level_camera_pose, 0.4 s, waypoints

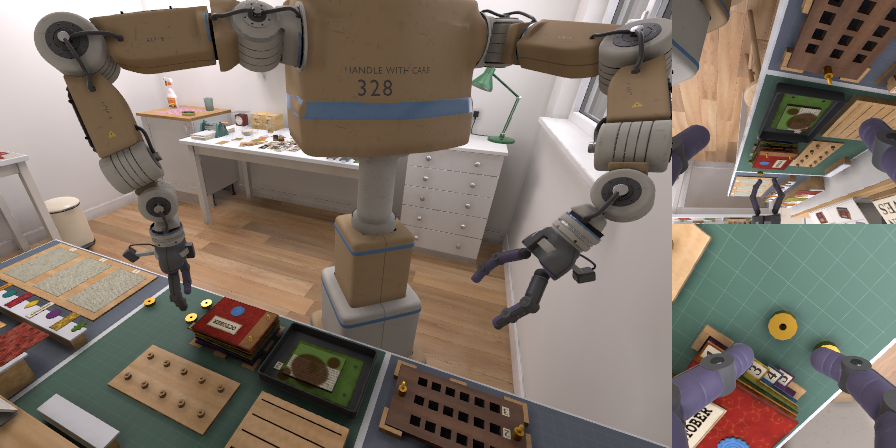R -332 484 547, 0 100 0, -23 0 97, 35, tips 0 -27 146, 0 24 146. L 268 365 418, -57 82 5, -9 0 -100, 95, tips 0 56 146, 0 -55 147. Base. Camera 560, 1 48 88, 100 -1 0
R417621387500600500477500597035t500500500i500500500 L567591354443582505491500400095t500500500i500500500 B500500500

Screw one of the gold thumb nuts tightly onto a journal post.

R417636387500600500477500597036t500501500i500501500
